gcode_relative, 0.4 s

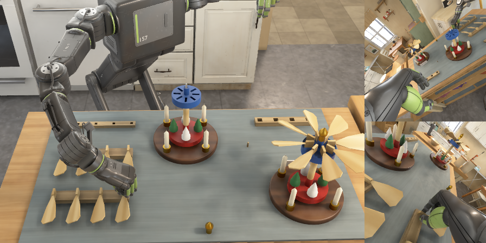R 593 -398 45, -3 1 -100, 53 85 0, 0, tips 15 39 125, 16 57 126, 6 44 74, -10 40 66, -22 39 60. L 360 268 310, 0 0 -100, -87 49 0, 32, tips 15 -23 124, 24 -71 125, 6 -70 126, -10 -40 66, -21 -39 60. Base. Camera 1348 -704 1008, -63 42 -66, 55 83 0

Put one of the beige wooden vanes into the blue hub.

T1 G91 G1 X-0.2 Y0.0 Z16.2 A0.0 B0.0 C0.2 S0.0
T1 M100 (thumb) 1.5 10.9 -5.7
T1 M100 (index) 2.8 -11.8 -5.5
T1 M100 (middle) 0.1 0.4 -4.1
T1 M100 (ring) 0.1 0.1 -3.3
T1 M100 (little) 0.8 -0.1 -2.7
T2 G91 G1 X0.0 Y0.0 Z0.0 A0.0 B0.0 C0.0 S32.6
